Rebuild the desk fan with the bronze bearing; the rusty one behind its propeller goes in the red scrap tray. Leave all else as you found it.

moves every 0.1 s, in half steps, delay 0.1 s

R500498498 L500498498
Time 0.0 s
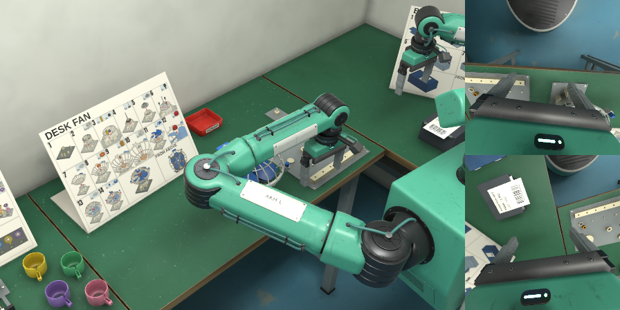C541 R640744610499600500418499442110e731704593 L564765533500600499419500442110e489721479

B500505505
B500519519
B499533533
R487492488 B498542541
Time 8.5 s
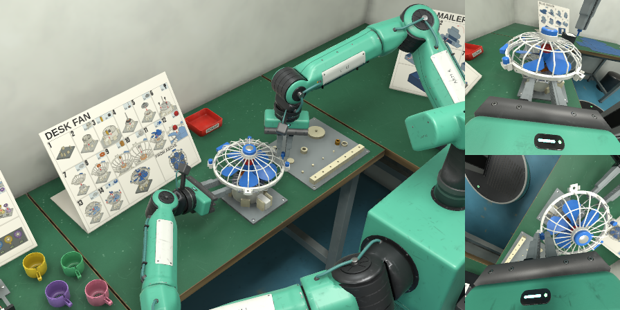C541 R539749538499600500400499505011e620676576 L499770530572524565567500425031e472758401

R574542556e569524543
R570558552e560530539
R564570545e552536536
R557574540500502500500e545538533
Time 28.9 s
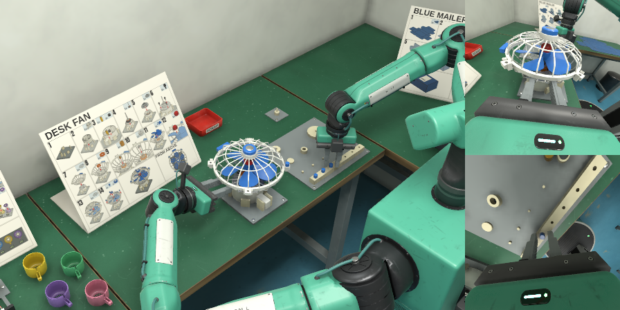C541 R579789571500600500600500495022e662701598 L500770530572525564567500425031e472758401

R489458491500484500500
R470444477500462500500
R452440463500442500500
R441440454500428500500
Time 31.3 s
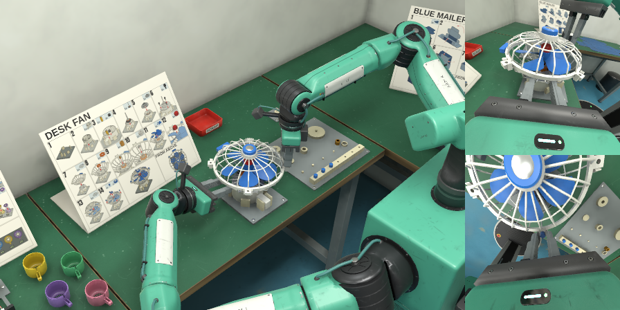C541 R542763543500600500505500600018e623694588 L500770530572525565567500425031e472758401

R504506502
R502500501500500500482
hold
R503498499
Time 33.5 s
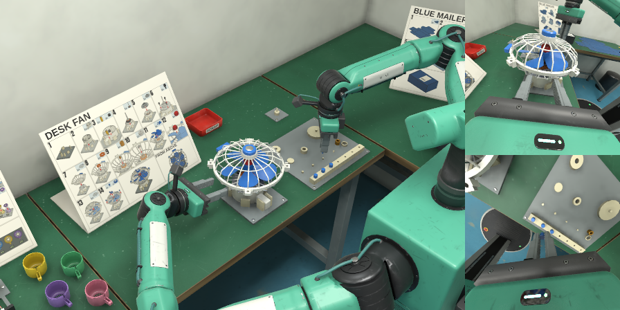C541 R572769566500600500505500600010e659702598 L494767525572525565567500425044e472756398

R558550543 L495434496493502512500
R544548531 L509444506487502523514
R524538516 L526454521476504538500
R507524505 L543460537465508555500
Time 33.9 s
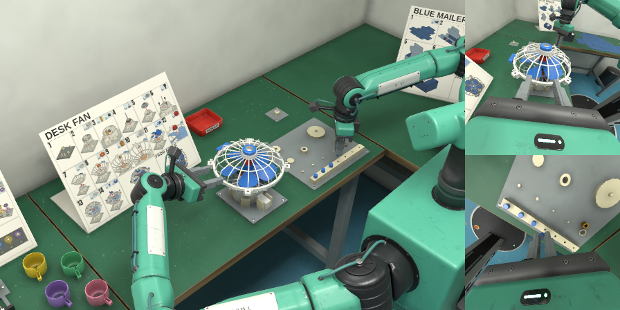C541 R585781576500600499505501600010e674711599 L493754524570535562566502425047e471747398

R502512501 L553462550456510571500
R502504501 L560462554450512577500e504366650
L562466555445514577500e529358674
L559476552447516573500e555372678
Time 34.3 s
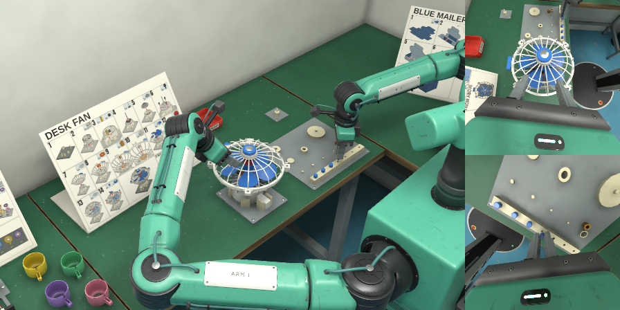C541 R586785577500600500505500600010e674713599 L504747534545581538557507418058e468724423

L550492542454514561500
L537504530462510545500
L520516515479506524500
L508522501493504508500
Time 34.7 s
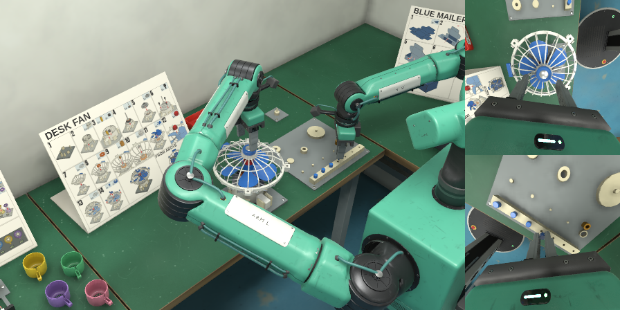C541 R586785577500600500505500600010e674713599 L515744544503600502547500412058e481702455

L500516496
hold
L503500499
hold
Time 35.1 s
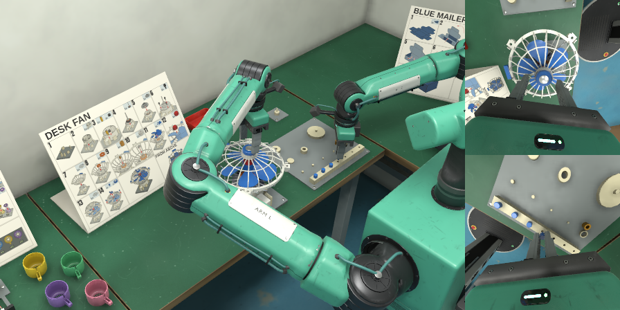C541 R586785577500600500505500600010e674713599 L516748545500600499545499411058e482702459

hold
hold
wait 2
R499498497 L498500495
R497498497
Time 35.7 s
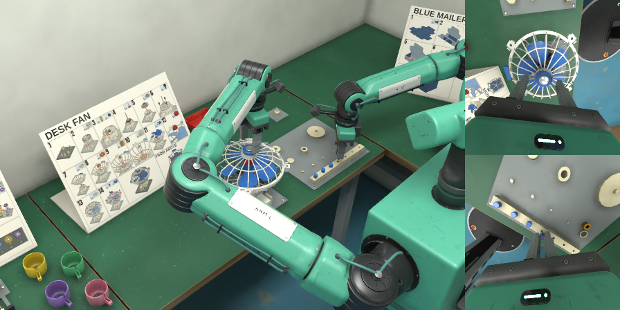C541 R586785577500600500505500600010e674713599 L516748545500600499545499411058e482702459

L498498495
hold
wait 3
R501500498
R499504497
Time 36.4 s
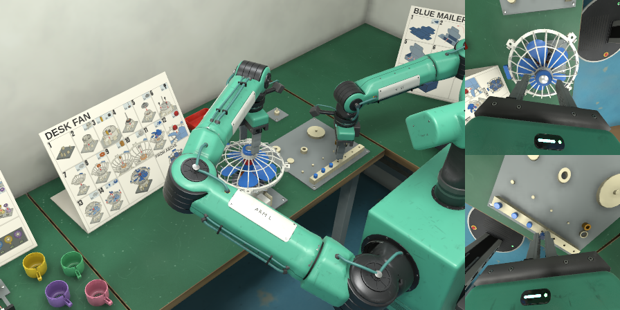C541 R586785577500600500505500600010e674713600 L516748545500600499545499411058e482703458

R499508497
R502510496
R502508496
R501508498
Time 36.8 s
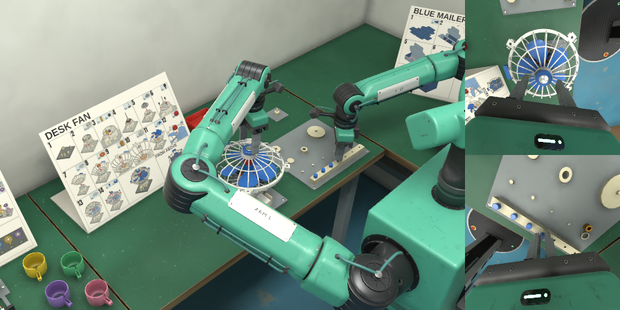C541 R585787577500600500505500600010e674713600 L516748545500600499545499411058e482703458

R499510497
R499506497
hold
R501498498
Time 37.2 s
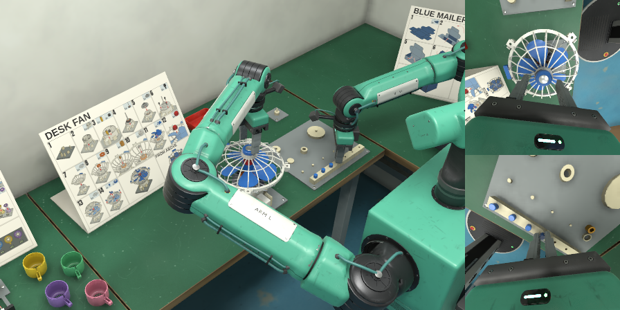C541 R586789577500600500505500600010e673714600 L516748545500600499545499411058e482703458

hold
hold
L502506494
L503512493501500498500
L503518493
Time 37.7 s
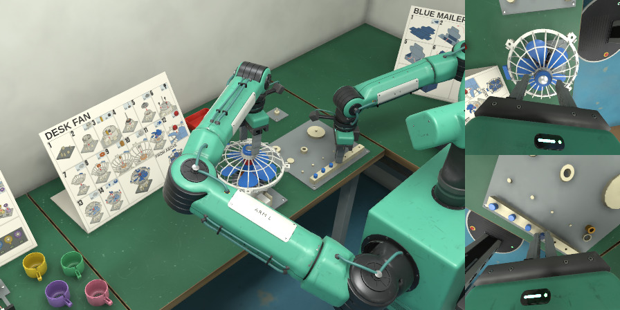C541 R586789577500600500505500600010e673714600 L516749544500600499545499411058e482703458

R499498497500500500512 L502522494
L502520496
L499512497
L499506497
